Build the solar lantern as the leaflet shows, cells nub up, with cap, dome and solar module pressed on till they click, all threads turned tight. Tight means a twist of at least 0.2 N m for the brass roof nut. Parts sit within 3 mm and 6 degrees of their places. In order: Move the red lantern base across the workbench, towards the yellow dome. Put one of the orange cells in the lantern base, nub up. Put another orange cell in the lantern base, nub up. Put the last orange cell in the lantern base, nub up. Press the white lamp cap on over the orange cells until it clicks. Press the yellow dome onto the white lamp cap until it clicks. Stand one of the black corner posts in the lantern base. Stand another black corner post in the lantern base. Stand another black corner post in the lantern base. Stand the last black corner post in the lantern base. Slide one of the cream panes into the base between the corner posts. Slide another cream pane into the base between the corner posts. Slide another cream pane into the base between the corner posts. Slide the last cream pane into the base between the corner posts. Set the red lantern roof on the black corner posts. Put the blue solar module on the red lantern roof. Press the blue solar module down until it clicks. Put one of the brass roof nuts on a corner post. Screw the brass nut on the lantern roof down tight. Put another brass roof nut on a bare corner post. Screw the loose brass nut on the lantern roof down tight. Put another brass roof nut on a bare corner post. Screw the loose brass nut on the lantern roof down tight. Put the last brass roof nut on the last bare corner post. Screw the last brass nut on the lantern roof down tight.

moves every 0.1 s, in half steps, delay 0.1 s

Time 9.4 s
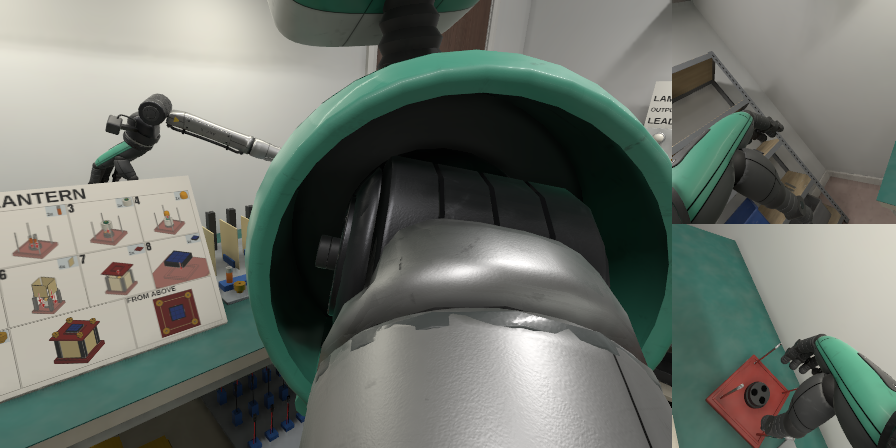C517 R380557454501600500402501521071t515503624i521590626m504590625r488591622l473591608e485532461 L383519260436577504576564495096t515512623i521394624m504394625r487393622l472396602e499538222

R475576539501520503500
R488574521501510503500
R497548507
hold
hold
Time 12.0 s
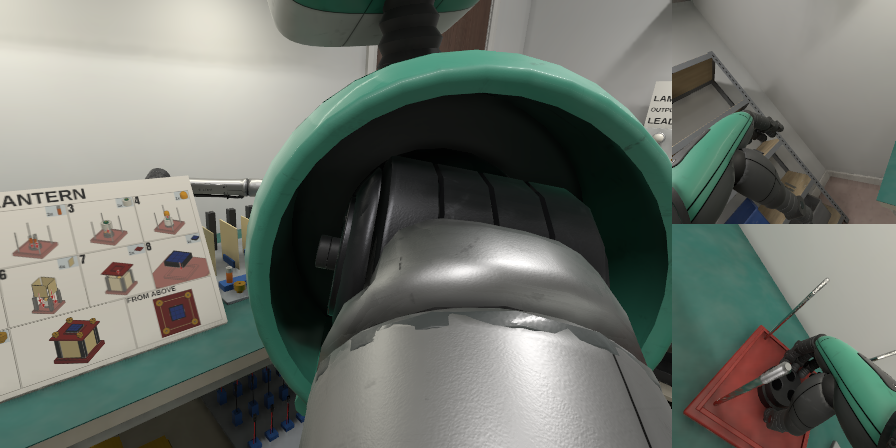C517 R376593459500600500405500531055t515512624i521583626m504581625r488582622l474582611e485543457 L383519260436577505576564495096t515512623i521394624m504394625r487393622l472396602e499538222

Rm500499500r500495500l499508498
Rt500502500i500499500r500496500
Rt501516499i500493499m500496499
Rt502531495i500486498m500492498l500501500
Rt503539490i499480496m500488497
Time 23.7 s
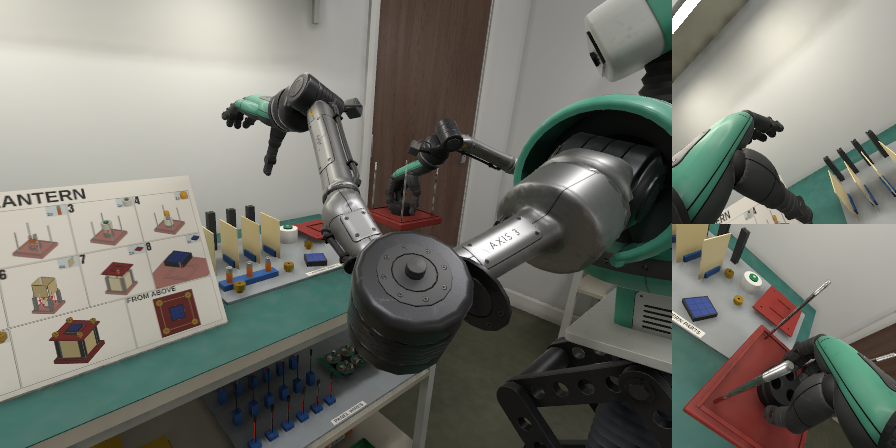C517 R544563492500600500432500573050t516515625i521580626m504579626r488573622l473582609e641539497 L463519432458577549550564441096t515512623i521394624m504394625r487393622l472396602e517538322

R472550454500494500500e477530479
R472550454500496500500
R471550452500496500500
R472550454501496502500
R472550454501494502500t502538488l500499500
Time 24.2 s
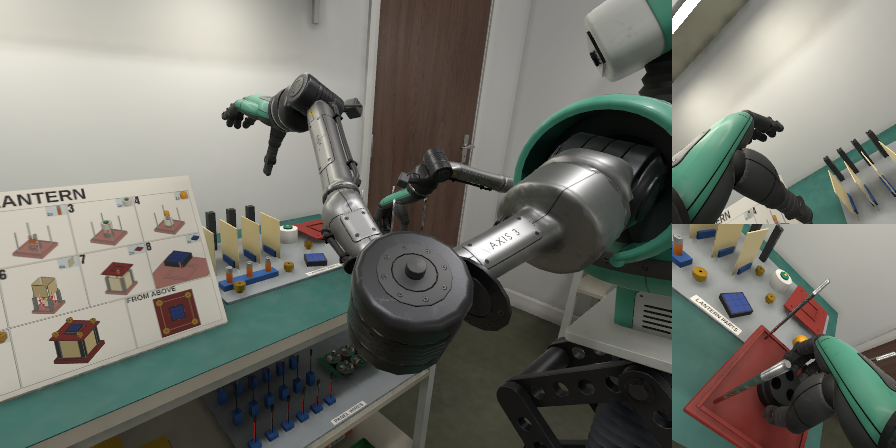C517 R536579480501600500429501570050t516515625i521580626m504579626r488573622l473582609e634546491 L463519432458577549550564441096t515512623i521394624m504394625r487393622l472396602e517538322

R472546458e474500486
R484526472e482492495
Re494492502
hold
R503488501
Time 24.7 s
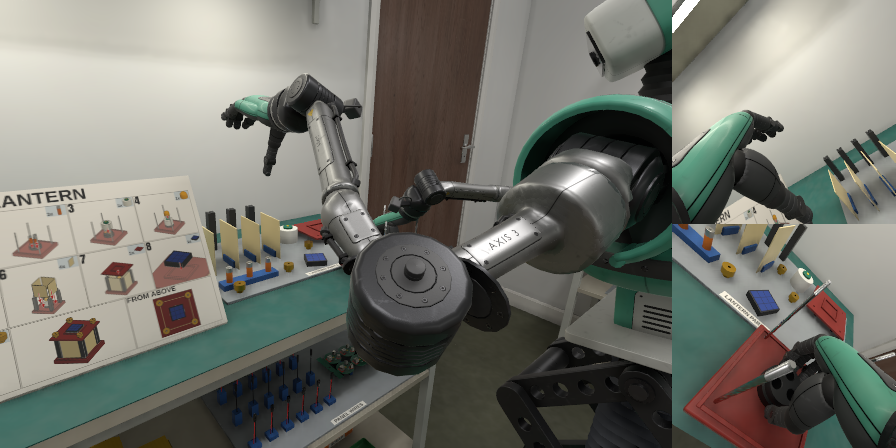C517 R532588473500600500427500569049t515515625i521581626m504580626r488573622l473581609e629548488 L463519432459577549550564441096t515512623i521394624m504394625r487393622l472396602e517538322

hold
hold
hold
hold
R503490501
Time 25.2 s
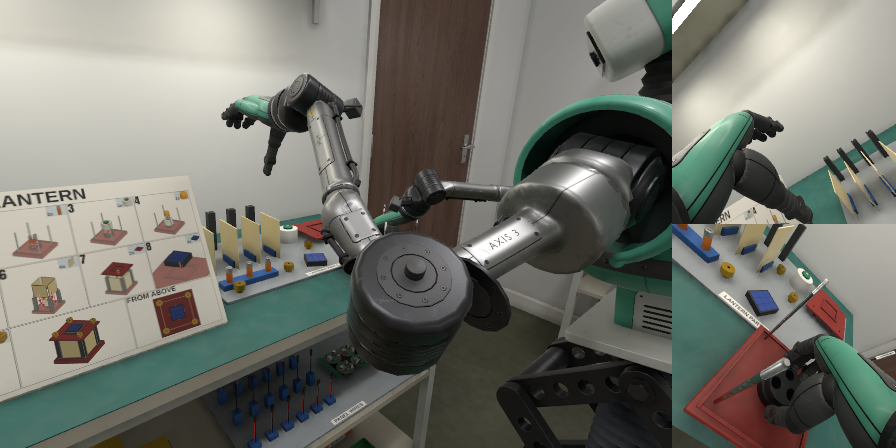C517 R532588473500600500427500569049t515515625i521581626m504580626r488573622l473581609e630548488 L463519432459577549550564441096t515512623i521394624m504394625r487393622l472396602e517538322

hold
hold
hold
R499492498500498500500
R500496500
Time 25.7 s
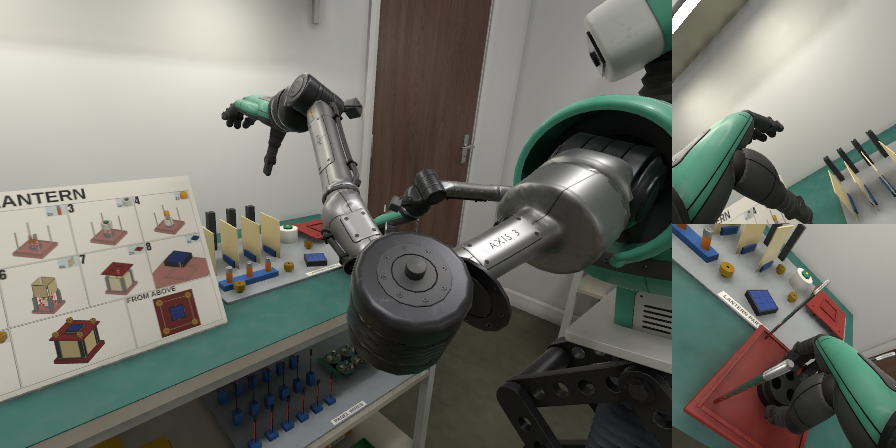C517 R532589473500600500427500569049t515515625i521581626m504580626r488573622l473581609e630548488 L463519432459577549550564441096t515512623i521394624m504394625r487393622l472396602e517538322

R500500500502498499500
R500502500
R500502500501498502500
R500502500
R500502500500498500500
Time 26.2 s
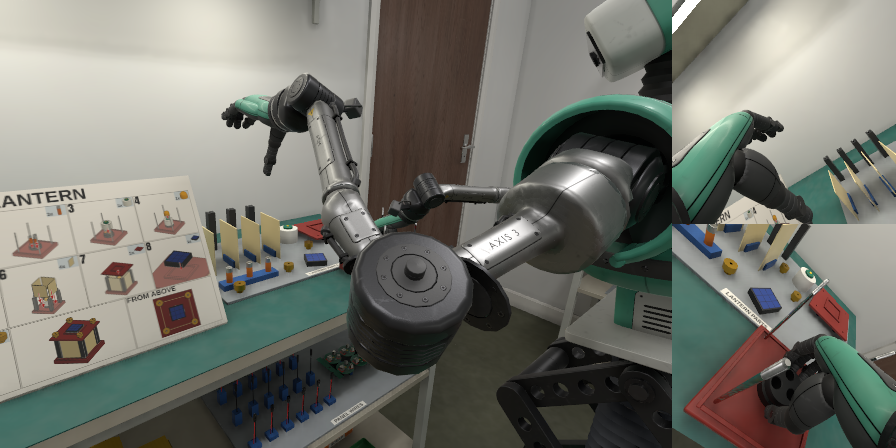C517 R531591474500600501426500567049t515515625i521581626m504580626r488573622l473581609e630549488 L463519432459577549550564441096t515512623i521394624m504394625r487393622l472396602e517538322

R501502497
R502502499
R502504499
R502506499
R502492499
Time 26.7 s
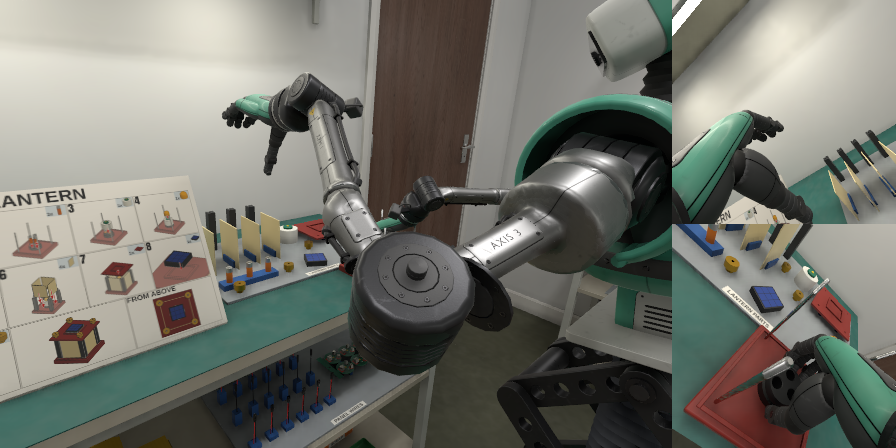C517 R531592474500600501426500567049t515515624i521581626m504580626r488573622l473581609e630549488 L463519432458577549549564442096t515512623i521394624m504394625r487393622l472396602e517538322

Rt501537488m501485495l500499500
hold
hold
hold
hold
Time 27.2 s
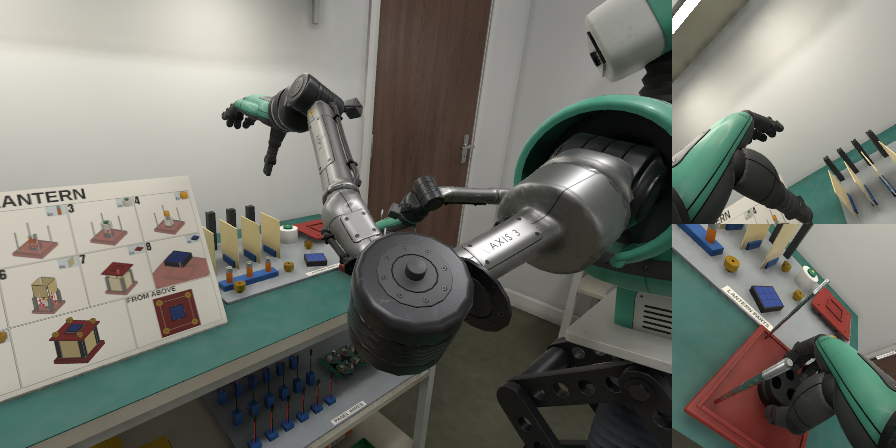C517 R531592474500600500426500567049t515516624i521581626m504580626r488573622l473580609e630549488 L463519432459577549550564442096t515512623i521394624m504394625r487393622l472396602e517538322

R502496499
R502504499t501528493i499482497m501488497l500499500
Rt500510499i500494500m500496500l500499500
R502504499t500499500i500501500m500501500r500501500l500501500
Rt500499500i500501500m500501500r500502500l500502500
Rt500499500i500502500m500502500r500503500l500503500
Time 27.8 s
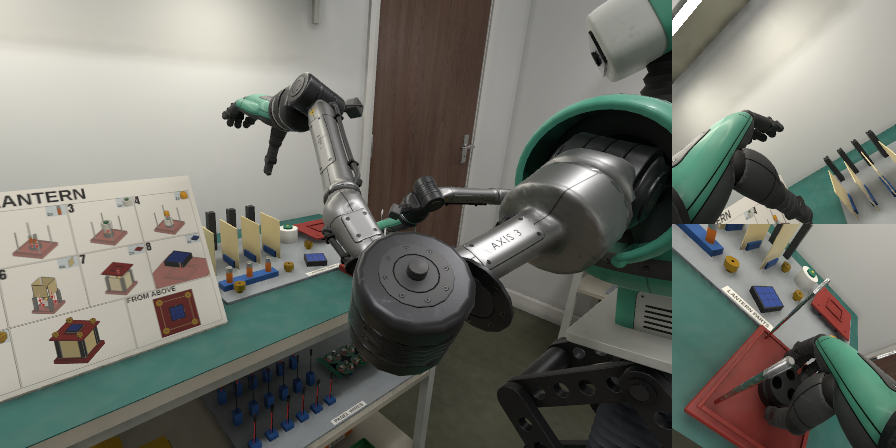C517 R531593474500600501426500567053t515514624i521582626m504581626r488573622l473580609e630549488 L463519432458577549549564442096t515512623i521394624m504394625r487393622l472396602e517538322

Rt500498500i500502500m500502500r500503500l500503500
Rt500494500i500505500m500506500r500507500l500506500
Rt500487499i500512499m500512499r500514500l500511498
Rt500486499i500514499m500514499r500513500
Rt500489499i500509499m500512499r500509500l500504499
Rt500497500i500499500
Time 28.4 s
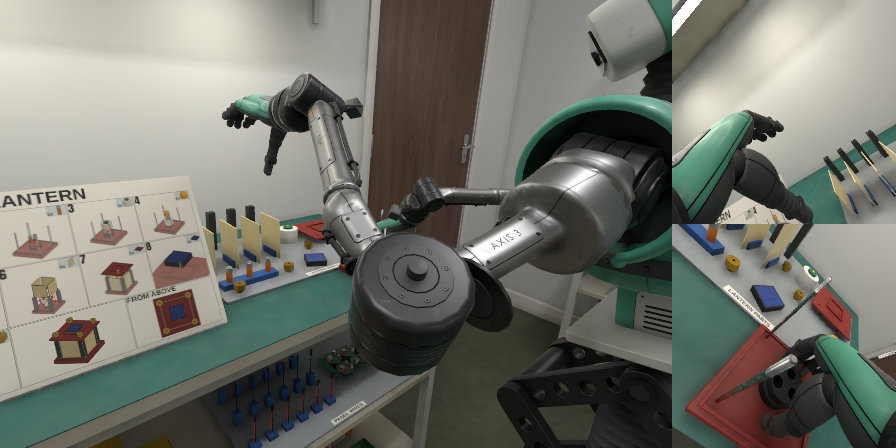C517 R531593473500600501426500567076t515502624i521594625m504592625r488588622l472592608e630549488 L463519432458577549549564442096t515512623i521394624m504394625r487393622l472396602e517538322

Rt500503501i500495500m501503500
Rt500505501i500494500
Ri500498500m500499501
Ri500498500m500494500
hold
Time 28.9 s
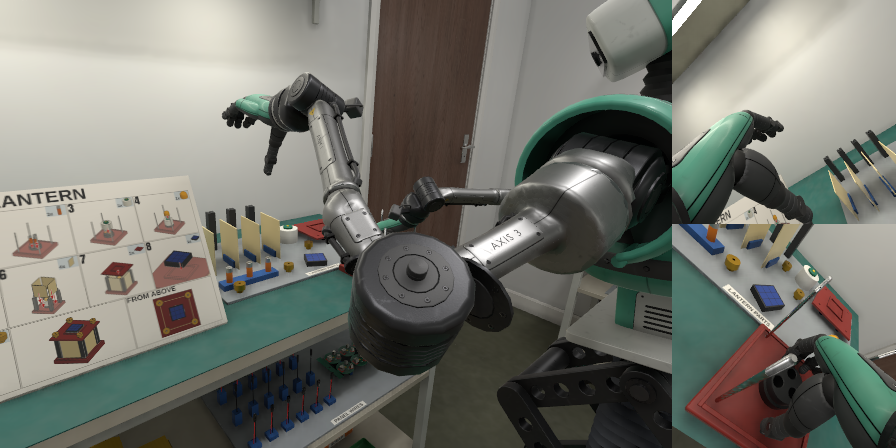C517 R531593473500600500426500567078t515501624i521592625m504598625r488591622l472592608e630549488 L463519432458577549549564442096t515512623i521394624m504394625r487393622l472396602e517538322

Rm500494500 Lr500502500
Rt501509501i500495501m500498501 Li501500500m501500500r500520501l501508504
Rt501524499i500488500m500495500 Li502500500r501552487l503537506
Rt502538495i500481499m500491500 Li502500500m502500500r502562457l507561486
Rt503537493i500482499m500489499 Lr502542447l506554460
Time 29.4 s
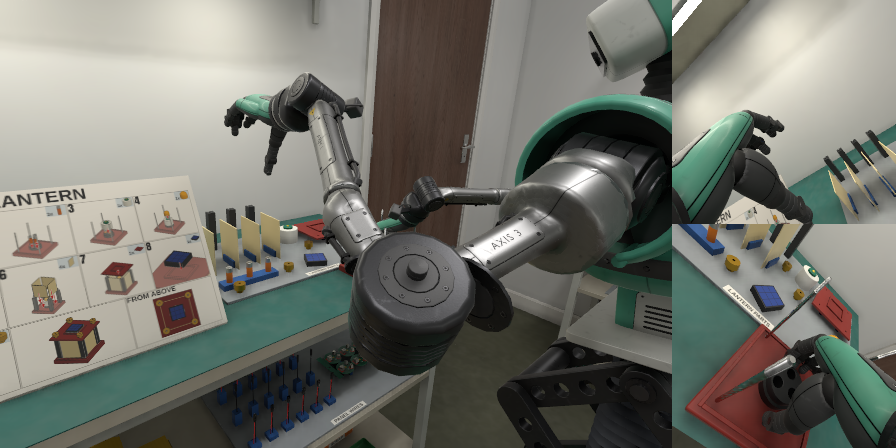C517 R531593473500600500426500567058t515514625i521584626m504590625r488591622l472592608e630549488 L463519432458577549549564442096t515512623i522395624m505394625r488432617l474420609e517538322

Rt503535490i500477496m500486499r500491500l500491501 Lr502514461l505527456
Rt503534489i499474495m500489498r500486500l500486501 Lr501501487l501504474
Rt503535489i499473495m500489499r500486500l500488500 Lr500500498l500500491
R498496501t503532491i499476496m500491499l500494500 L499506506499500498500t500498501i501506501m500503500r500500497l500499494
R498460501t502524494i500481497m500494499 L498534523489500491500t500492501i501511501m500508500e487474509
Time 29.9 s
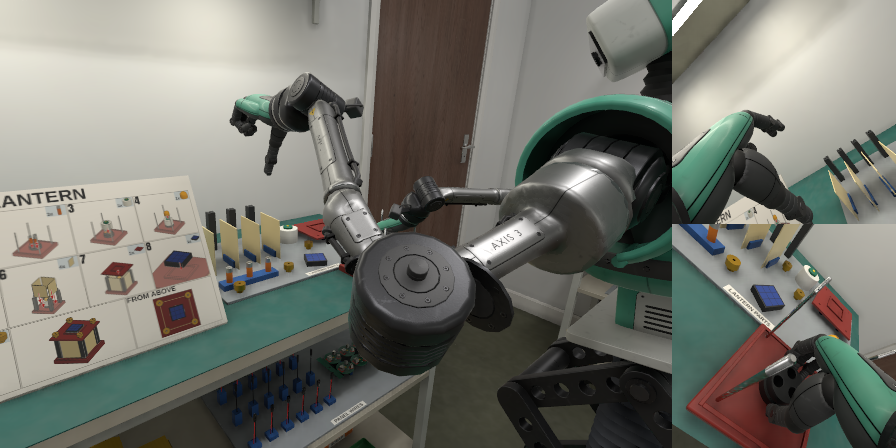C517 R531593473501600500426500567050t515518624i521583625m504582625r488576622l472578609e630549488 L463519432459577549550564441096t515512623i523396625m506394625r490460569l479462562e517538322

R498416501t502515497i500486498m500496499 L492566539478498481500t500489501i500514501m500512500e475488538
R496380501t501509499i500490500m500498500 L490584547472498475500t500488501i500512500m500512500e471518569
R499366498501500502500t501506499i499491499m500499500 L498590554471498474500t500488500i500511500m500512500
R507374503501500502500t500504500i499492500 L499590556472500475500t500488500i500511500m500512500
R519406514504502502500t499493501i500503500m500498500r500503500l500505500 L495592558472500475500t500488500i500512500m500512500
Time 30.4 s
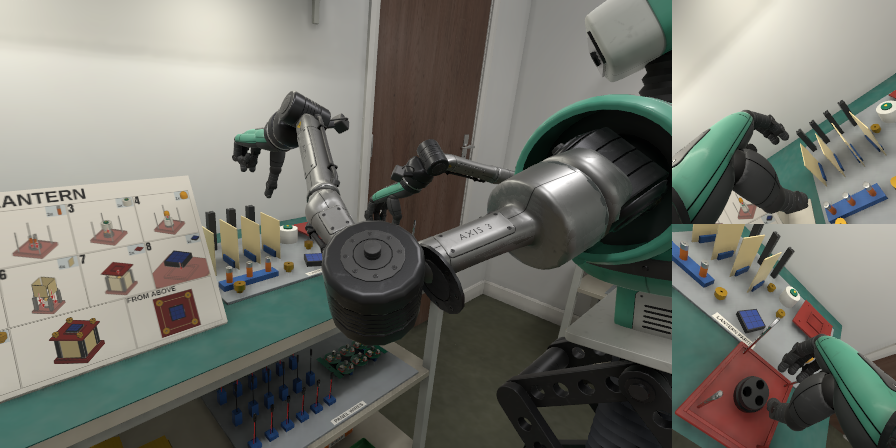C517 R531569473500600501426499567039t516523624i521574625m504581625r488575622l473577609e627541490 L462538443474592531560540431068t515496625i524414626m506411625r490460566l479461559e511539335

R540432538506502506500t499487501i500509501m500502500r500509500l501506500e535482525 L494594559471500474500t500488500i500512500m500512500
R549454549507502507500t500484500i500514500m500508500r500514500l500510500 L495578551474498479500t500489500i500512500m500512500
R534478533t500487500i500512500m500510500r500512500l500509499 L502540528t500490500i500511500m500512500
L502508506t500491500i500506500m500510500
Rl500504499 Lt500491500i500503500m500505500
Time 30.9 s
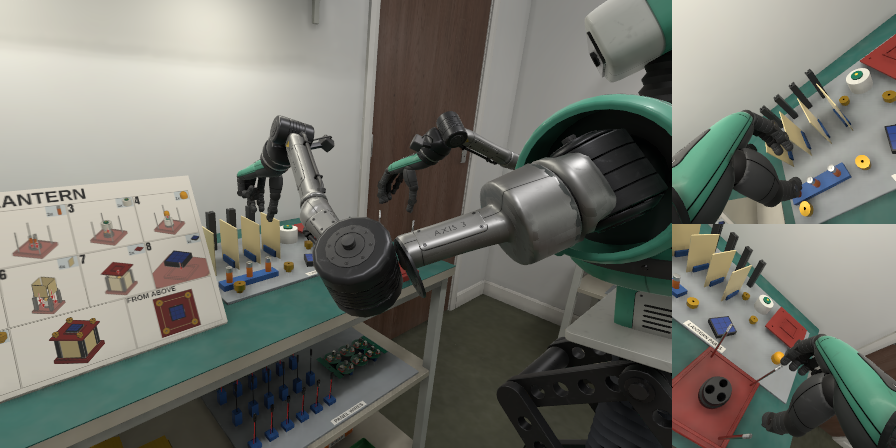C517 R539556482495600505427493568069t515505625i521589625m504590625r488590622l473588609e634535496 L463556454490599512565515425030t515478625i524434626m506431625r490460566l479461559e509545356

Lt500496500i500501500m500503500
R500502500 L500500500500500500500t500500499i500501500m500501500
Lt500495499i500504499m500504499r500500499
R501500502501500502500 Lt500498500i500501500m500501500r499500500
Li500499500r499500500
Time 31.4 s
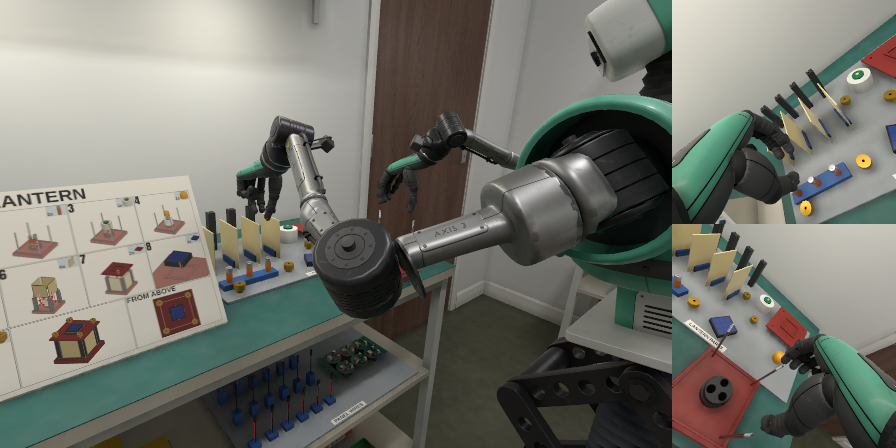C517 R539556482495600505427493568071t515504625i521590625m504590625r488590622l473591609e634535496 L462556454490599512565516425020t515471624i524437625m506436625r490460566l479461559e509545356

Li500498500r500500501
R507496507501500502500 L499510503499498498500
R534482533506502506500 L500546514493490493500
R563468559509504511500 L499584527487480487500
R577460574512504514500 L498602533486476486500
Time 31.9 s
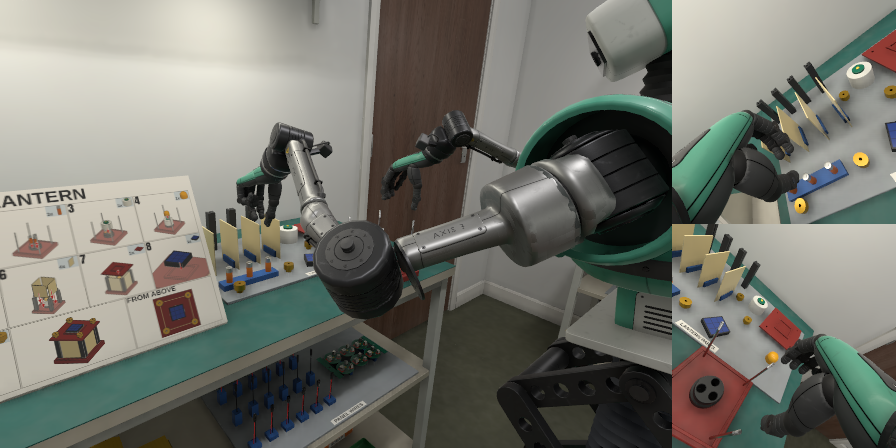C517 R545552488491599510428487568071t515504625i521590625m504590625r488590622l473591609e643534499 L462566456494600507570509430022t515472624i524435625m506435625r490460567l479461559e510547360

R579460575512502514500 L498592530487478487500
R577460573513504513500e601494512 L498556516493486493500
R576460572513504513500 L499518503
R576460572513504513500
R576458572513504513500
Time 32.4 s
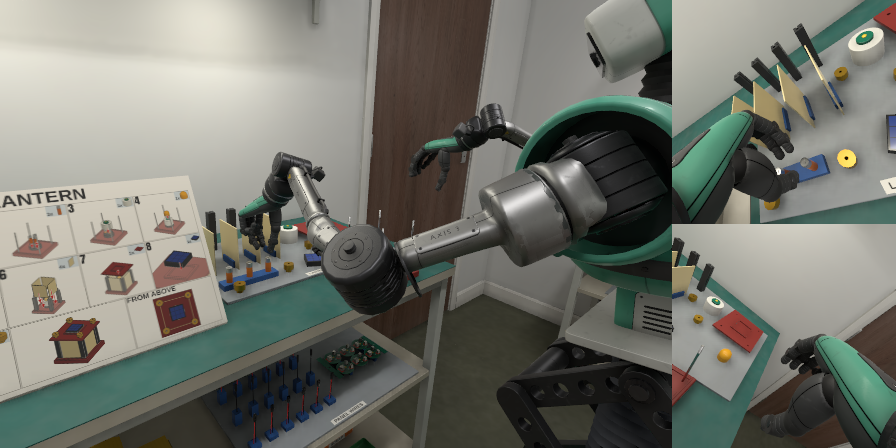C517 R563543506480596521433471568071t515504625i521590625m504590625r488590622l473591609e665533502 L462578460500600500578500437022t515472624i524435625m506435625r490460567l479461559e512551367

R577462574513504513500
R576462575513504513500
R576460575513504513500
R576460575513504513500
R577462574513504513500
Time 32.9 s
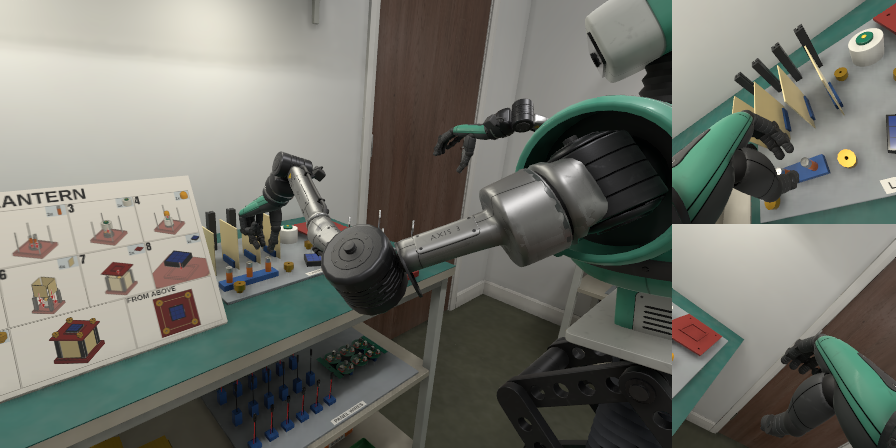C517 R584531528469589534440454565071t515504625i521590625m504590625r488590622l473591609e697524494 L462578460500600500578500437022t515472624i524435625m506435625r490460567l479461559e512551367

R577462574513504513500
R577462574513504513500
R577460574513504513500
R576462572513504513500
R570466566515504512500
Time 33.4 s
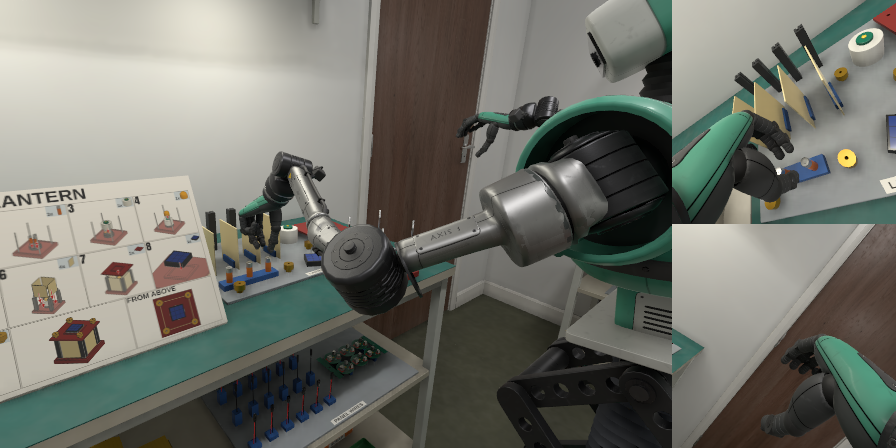C517 R604521548461580546448439561071t515504625i521590625m504590625r488590622l473591609e714514481 L462578460500600500578500437022t515472624i524435625m506435625r490460567l479461559e512551367

R542480542
R514492514
hold
hold
hold
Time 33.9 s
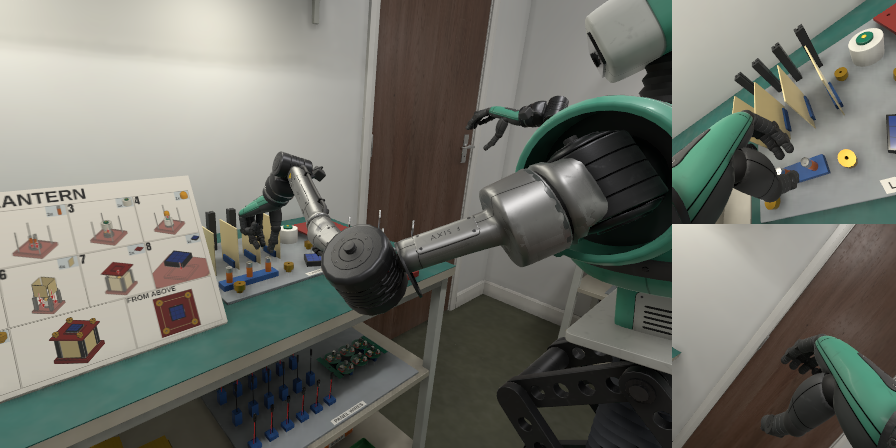C517 R609518553459577549451436559071t515504625i521590625m504590625r488590622l473591609e717512478 L462578460500600500578500437022t515472624i524435625m506435625r490460567l479461559e512551367

hold
R500502500
L500498500
R497502499
hold
hold
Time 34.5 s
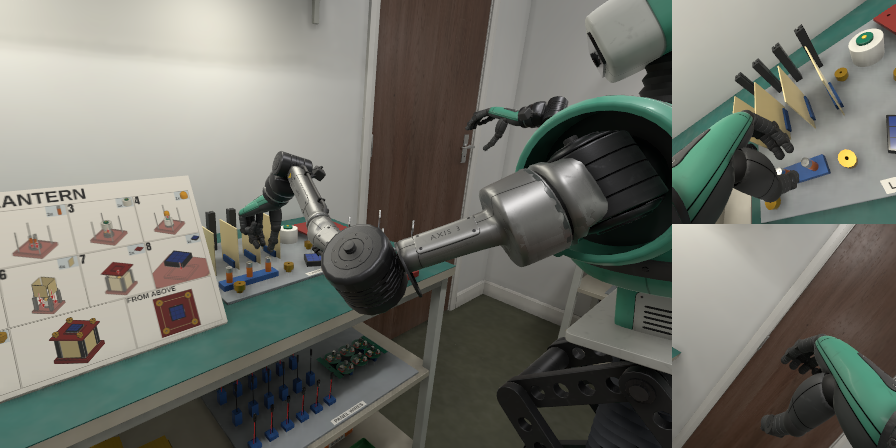C517 R609519553459577549451436559071t515504625i521590625m504590625r488590622l473591609e717512478 L462578460500600500578500437022t515472624i524435625m506435625r490460567l479461559e512550367

L501502502
L506514508
L509528513
L508544512
L503550505
L500534500
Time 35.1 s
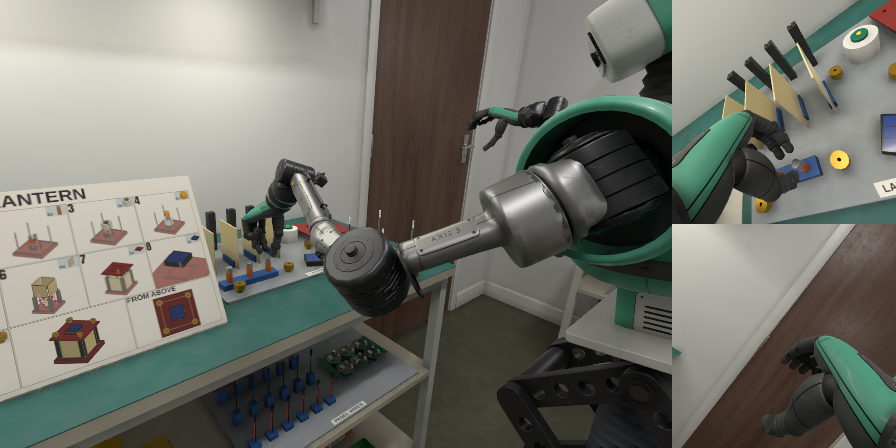C517 R609519553459577549451436559071t515504625i521590625m504590625r488590622l473591609e717512478 L463583462500600500578500437022t515472624i524435625m506435625r490460567l479461559e513552368

L499512498500500500500
hold
Lt500497500i500502500m500503500
Lt500495500i500504500m500505500
Lt500495500i500504500m500505500
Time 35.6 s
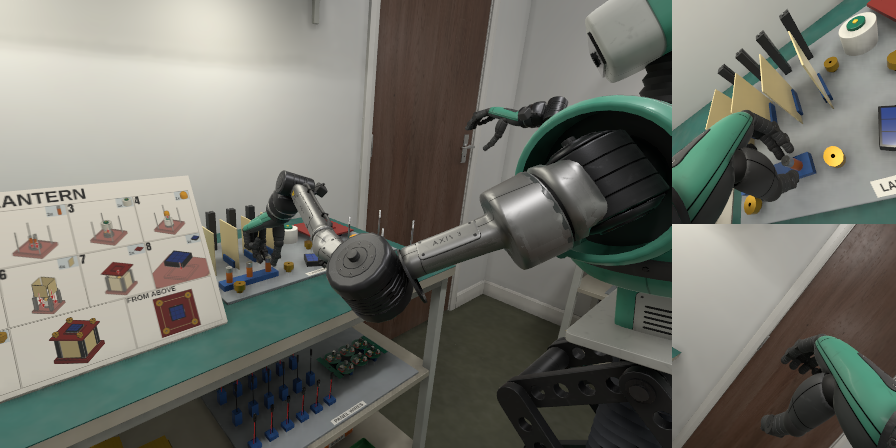C517 R609519553459577549451436559071t515504625i521590625m504590625r488590622l473591609e717512478 L463588462500600500578500437018t515469624i524436625m506438625r490460567l479461559e514554368

Lt500495500i500504500m500505500
Lt500496500i500504500m500505500
Lt500496500i500504500m500505500
Lt499500500i500505500m500506500
Lt500497499i500501500m500501499r500500499
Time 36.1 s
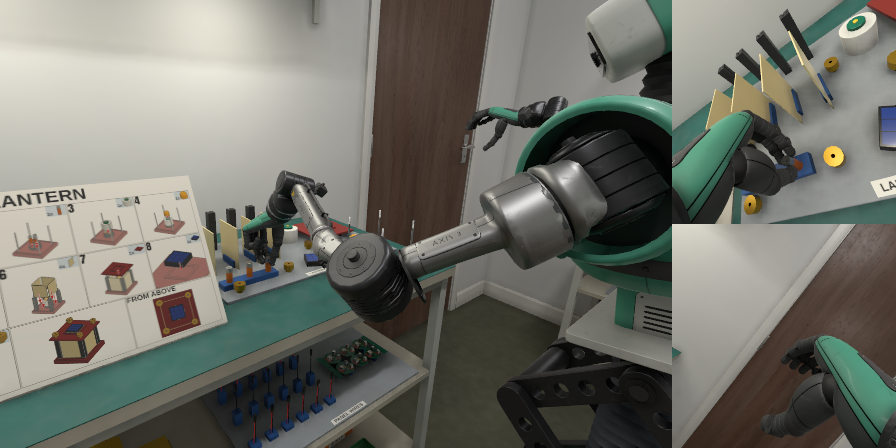C517 R609519553459577549451436559071t515504625i521590625m504590625r488590622l473591609e717512478 L463588462500600500578500437008t515466625i524442626m506444626r490460567l479461559e514554368

Lt500492497i499502499m500502498r500500498
Lt501487496i499502499m500503498r500500497l500500497
Lt501487496i499505498m500505497r500500497l501500497
Lm500506497r500500497
Lt501490497i499506498r500500497l501499498
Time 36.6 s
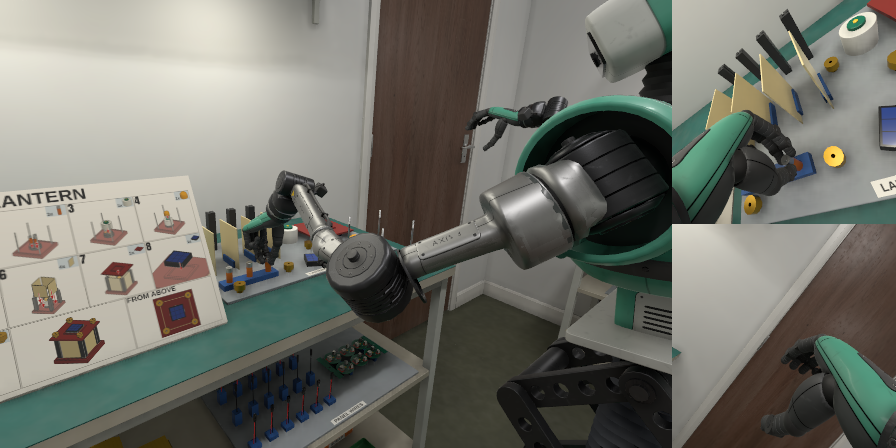C517 R609519553459577549451436559071t515504625i521590625m504590625r488590622l473591609e717512478 L463588462500600500578500437006t515463624i524442625m506444625r490460563l479461557e514554368

Lr500500497l501500498
Lr500500497l500500498
L503492501r500500497l500500498
L514460503
L528428506r500499498l500499498
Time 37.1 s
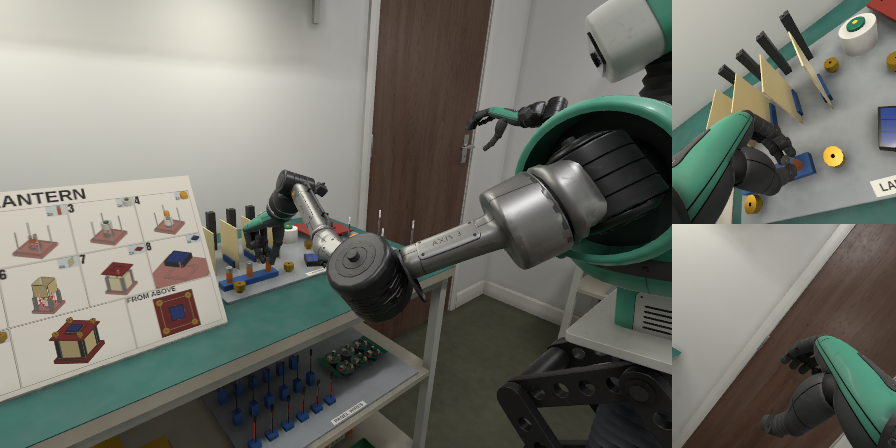C517 R609519553459577549451436559071t515504625i521590625m504590625r488590622l473591609e717512478 L464587462500600500578500437006t516464624i524442625m507444625r490460559l479460554e514554368

L557422510e491480504
L579434515
L590442517499502498500r500499499l500499499
L594444519
L594444519
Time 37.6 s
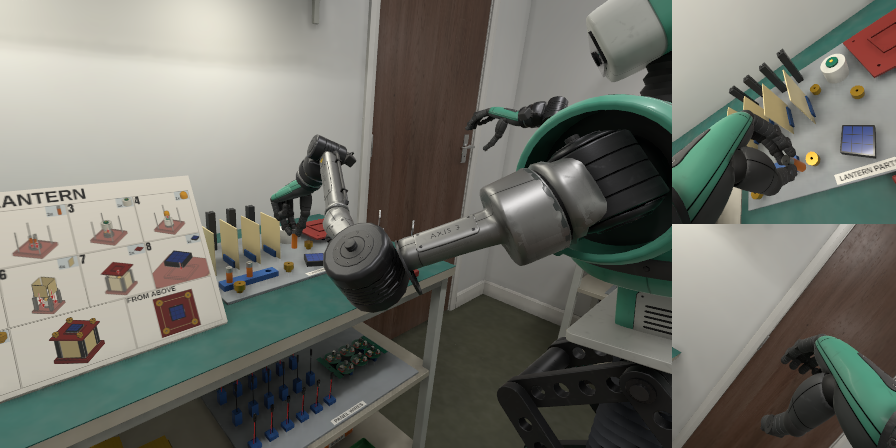C517 R609519553459577549451436559071t515504625i521590625m504590625r488590622l473591609e717512478 L481569465500600501577501437006t516464624i524442625m506444625r490459557l478459552e512551369

L591442519r499499499
L593442518
L594444519497502499500
L597452520
L598466521
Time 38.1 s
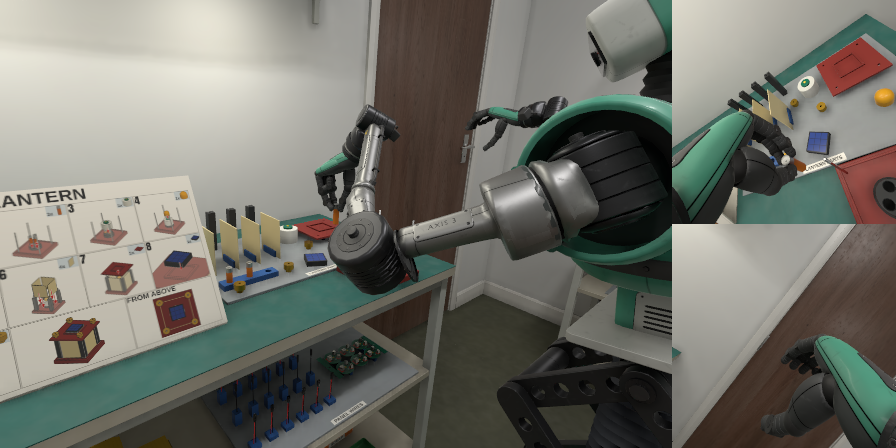C517 R609519553459577549451436559071t515504625i521590625m504590625r488590622l473591609e717512478 L508553470500600500577500436006t516464624i524442625m506444625r490458556l478458551e515549382

L590506517
L579546515
L571574513e521534503
L565584512
L560588511500502500500
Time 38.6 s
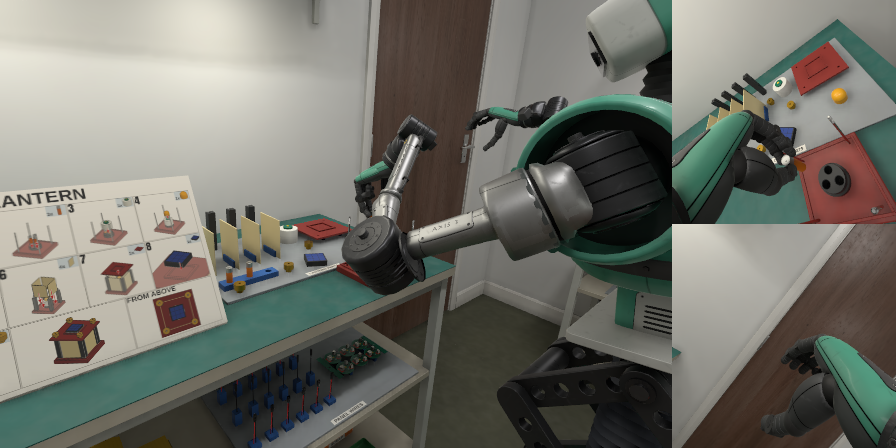C517 R609519553459577549451436559071t515504625i521590625m504590625r488590622l473591609e717512478 L529564474500600500577500436006t516464624i524442625m506444625r490458556l478458551e520555387

L554582510
L533552507
hold
hold
hold
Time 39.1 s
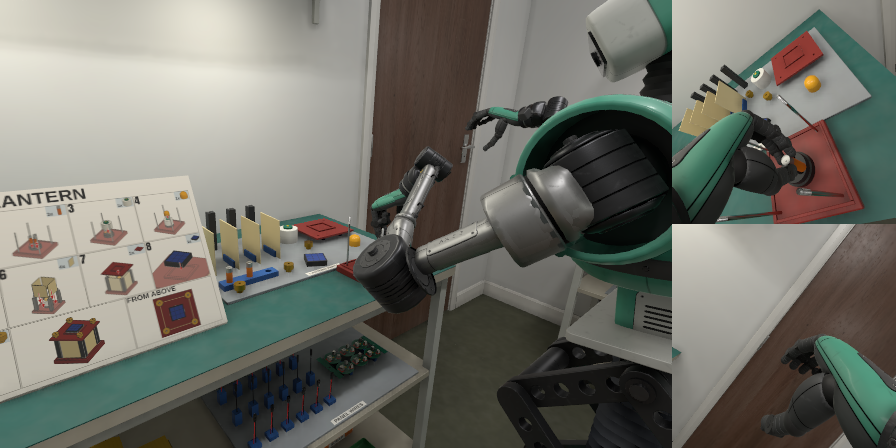C517 R609519553459577549451436559071t515504625i521590625m504590625r488590622l473591609e717512478 L536576476500600500576500436006t516464624i524442625m506444625r490458556l478458551e524560386

hold
hold
L498500497502500499500
L494502494
L492502491503500498500
L493502493
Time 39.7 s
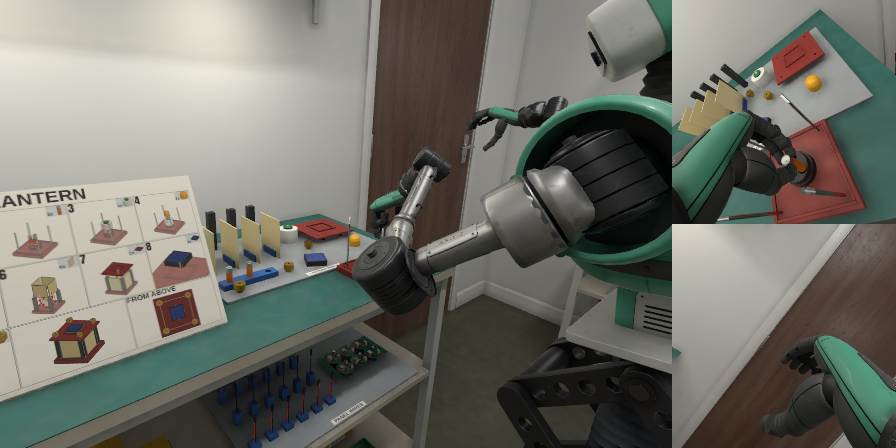C517 R609519553459577549451436559071t515504625i521590625m504590625r488590622l473591609e717512478 L535576475501600501576500436006t516464624i524442625m506444625r490458556l478458551e524561385

L495506496
L497508499
L500510500
L500510500
L500512500
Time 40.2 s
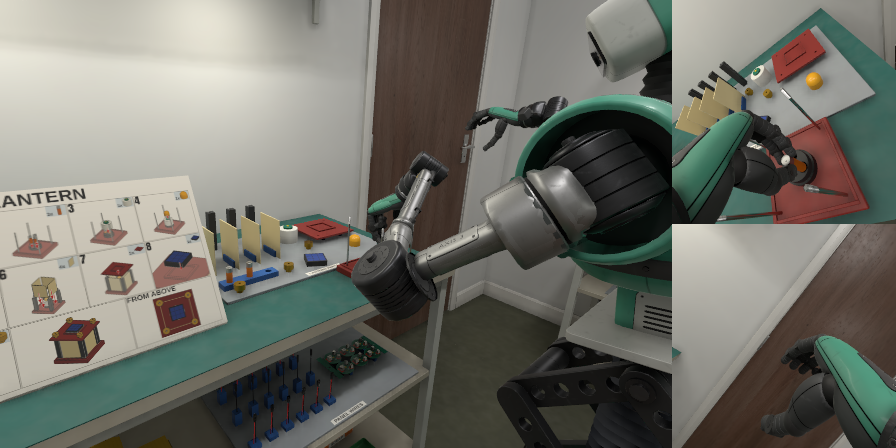C517 R609519553459577549451436559071t515504625i521590625m504590625r488590622l473591609e717512478 L534578475501600502576500435006t516464624i524442625m506444625r490458556l478458551e523562383

L500510500
L502510499
L500510500
L500510500
L499512498
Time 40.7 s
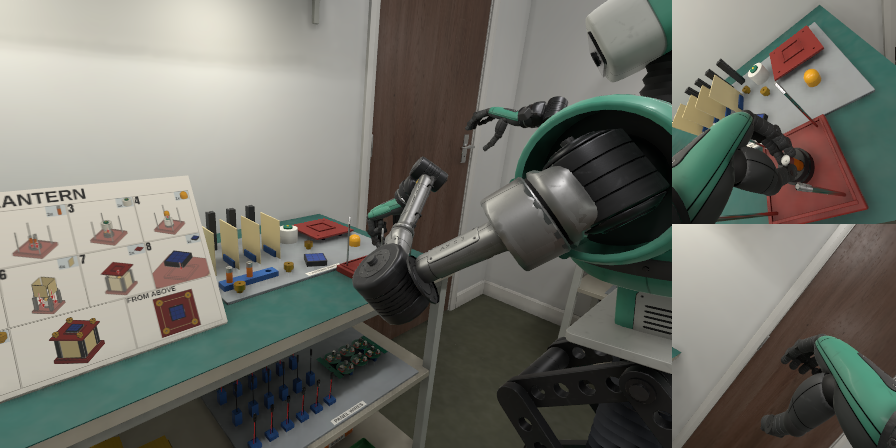C517 R609519553459577549451436559071t515504625i521590625m504590625r488590622l473591609e717512478 L534581475501600502576500436006t516464624i524442625m506444625r490458556l478458551e524562382

L501512497
L502510499
L500510500
L500510500
L500506500
